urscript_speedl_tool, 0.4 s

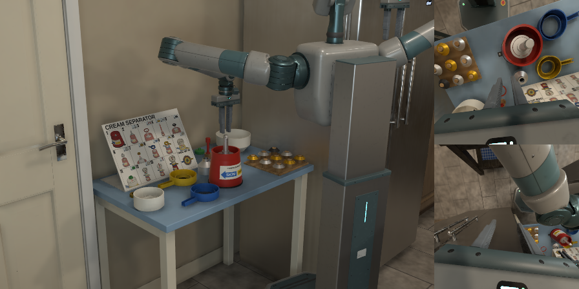R 744 265 2259, 0 100 0, -86 0 -51, 60. L 39 685 2265, 0 100 -2, -80 -1 -60, 25. Base. Camera 883, 0 32 95, 100 0 0

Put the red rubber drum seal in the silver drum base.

speedl(in_tool([0.001, -0.001, 0.000, 0.00, 0.00, 0.00]), a=5) # right
rq_move(136) # right
speedl(in_tool([-0.140, -0.101, 0.153, 0.00, 0.01, 0.08]), a=5) # left
rq_move(206) # left
set_base([0.000, 0.000, 0.000])
